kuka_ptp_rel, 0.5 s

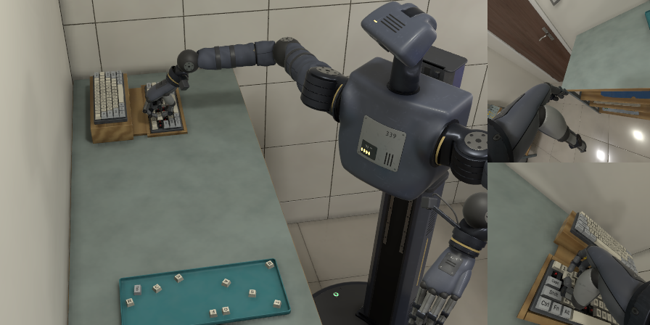R joints 106 128 -106 85 81 -49 -1, 194 -775 38, 0 0 -100, 75 -66 0, 4, tips 18 33 107, 18 59 108, 6 45 63, -10 42 56, -22 42 51. L joints 80 83 -59 125 77 -80 41, 460 350 223, 0 0 -100, -100 0 0, 96, tips 15 12 123, 21 -106 124, 4 -106 125, -13 -107 122, -28 -104 102. Torso joints 680. Base. Camera 1396 694 1284, -59 -54 -61, -68 74 1

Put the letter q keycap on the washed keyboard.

R: PTP_REL {A1 0.49, A2 -0.12, A3 -0.77, A4 -1.07, A5 0.47, A6 0.58, A7 -0.12}
R: GRIP(0.0)
L: PTP_REL {A1 0.03, A2 -0.10, A3 0.01, A4 0.01, A5 -0.04, A6 -0.10, A7 0.07}
